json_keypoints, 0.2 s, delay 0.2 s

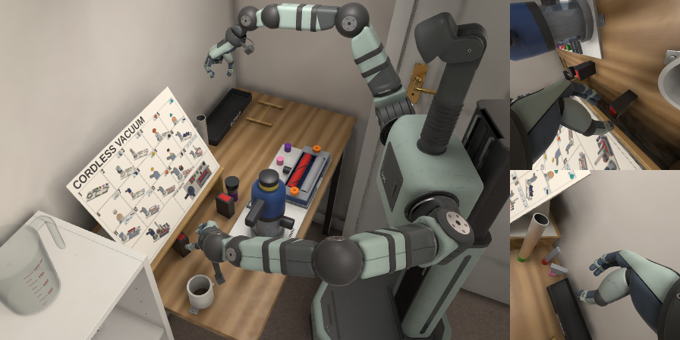R 587 -418 319, -1 -1 -100, 100 0 -1, 40, tips 12 13 104, 20 66 105, 5 65 105, -8 34 55. L 646 86 123, 74 -26 -62, 50 83 25, 44, tips 13 -11 105, 20 -67 106, 5 -68 105, -9 -34 55. Base. Camera 489 776 1092, -1 -70 -71, -100 1 0
{"right": {"points": [587.7, -417.6, 439.2, 556.8, -418.6, 319.5, 616.6, -418.4, 319.0], "thumb": [12.1, 13.2, 104.4], "index": [20.0, 65.9, 104.9], "middle": [5.1, 65.4, 105.3], "ring": [-8.3, 33.7, 55.4]}, "left": {"points": [556.4, 116.9, 197.1, 661.5, 112.3, 131.1, 629.9, 59.1, 115.3], "thumb": [12.8, -11.0, 104.7], "index": [19.6, -67.3, 105.5], "middle": [5.4, -67.5, 105.4], "ring": [-8.6, -33.5, 55.3]}, "base": [0.0, 0.0, 0.000]}

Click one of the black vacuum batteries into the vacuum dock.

{"right": {"points": [587.7, -417.5, 439.2, 557.0, -418.5, 319.4, 616.3, -418.3, 318.9], "thumb": [11.5, 12.6, 104.2], "index": [19.9, 65.8, 104.7], "middle": [5.9, 66.0, 105.6], "ring": [-8.3, 33.8, 55.0]}, "left": {"points": [570.6, 118.4, 153.5, 677.0, 88.6, 96.9, 636.2, 42.7, 80.1], "thumb": [12.9, -10.8, 104.7], "index": [19.6, -67.5, 105.5], "middle": [5.7, -67.7, 105.4], "ring": [-8.6, -33.5, 55.4]}}
